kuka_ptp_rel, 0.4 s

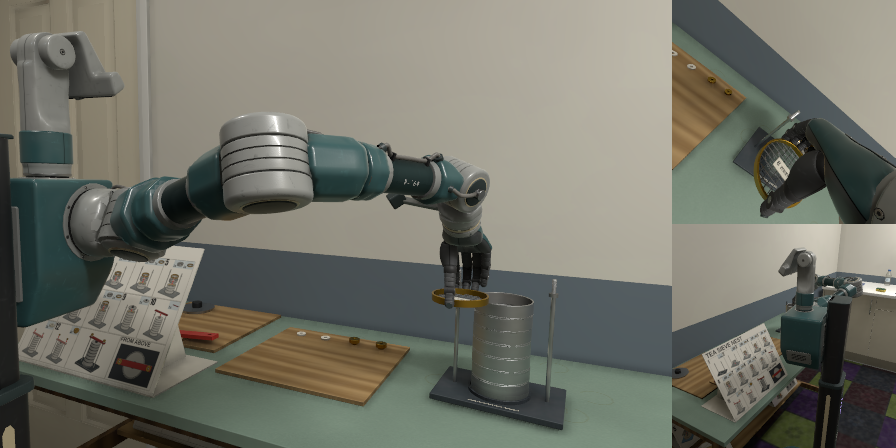R joints 62 126 -72 88 126 -52 -34, 257 -660 220, 2 0 -100, 99 -17 2, 90, tips 14 -10 123, 22 93 126, 4 96 125, -13 93 121, -28 91 108. Torso joints 638. Base. Camera -577 -658 416, 96 25 -10, 25 -97 2

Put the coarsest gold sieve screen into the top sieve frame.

PTP_REL {A1 -6.58, A2 -14.35, A3 12.07, A4 -20.56, A5 -4.65, A6 -6.75, A7 0.29}
GRIP(74.7)
